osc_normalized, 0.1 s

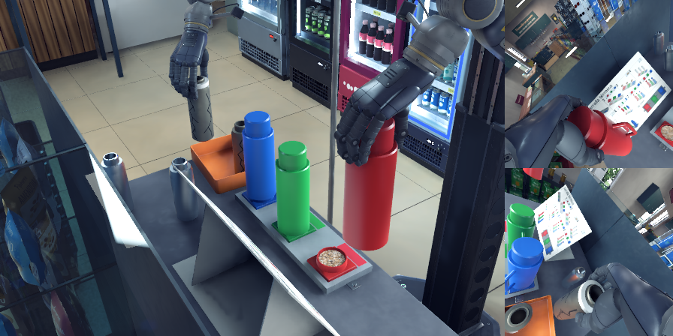R 559 -337 295, 1 0 -100, 72 70 0, 51, tips 15 13 125, 21 79 125, 4 79 125, -12 71 122, -28 74 109. L 507 272 425, 0 0 -100, -98 18 0, 68, tips 14 -5 125, 21 -89 126, 4 -88 125, -12 -82 121, -28 -84 109. Base. Camera 955 801 844, -35 -75 -55, -89 45 -6

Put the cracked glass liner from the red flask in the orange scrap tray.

[-0.074, -0.059, -0.088, 0.002, -0.001, -0.025, 0.25, 0.000, 0.000, 0.000, 0.000, 0.000, 0.000, 0.000, 0.000, 0.000, 0.000, 0.000, 0.000, 0.000, 0.000, 0.000, -0.003, -0.002, 0.001, 0.000, 0.000, 0.000, -0.12, 0.000, 0.000, 0.000, 0.000, 0.000, 0.000, 0.000, 0.000, 0.000, 0.000, 0.000, 0.000, 0.000, 0.000, 0.000, 0.000, 0.000, 0.000]
